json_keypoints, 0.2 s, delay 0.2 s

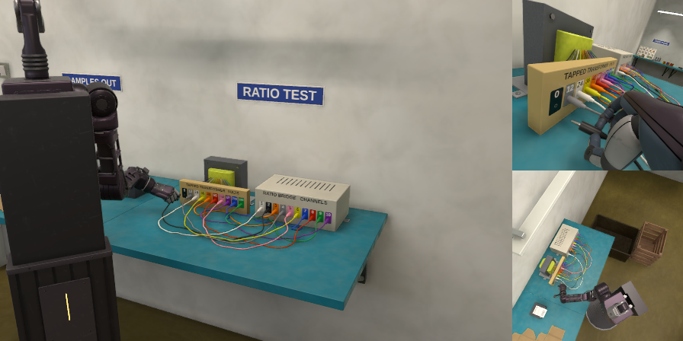R 365 -444 40, 25 -44 -86, -63 -75 20, 1, tips 15 30 90, 15 50 91, 5 37 53, -8 35 48, -18 35 44. Base. Camera -1385 -18 724, 87 -40 -30, -42 -91 0
{"arm": {"points": [334.9, -391.3, 143.7, 371.9, -435.6, 38.0, 358.6, -451.5, 42.1], "thumb": [15.0, 29.8, 90.1], "index": [15.4, 49.6, 91.5], "middle": [5.1, 37.2, 53.5], "ring": [-8.1, 35.4, 48.1], "little": [-18.1, 34.7, 43.5]}, "base": [0.0, 0.0, 0.000]}

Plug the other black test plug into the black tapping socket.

{"arm": {"points": [357.9, -408.7, 140.0, 384.2, -461.7, 35.1, 369.3, -474.3, 39.6], "thumb": [16.0, 37.3, 86.6], "index": [16.8, 42.9, 87.8], "middle": [5.1, 38.2, 52.5], "ring": [-8.6, 35.9, 47.6], "little": [-18.1, 34.7, 42.5]}}
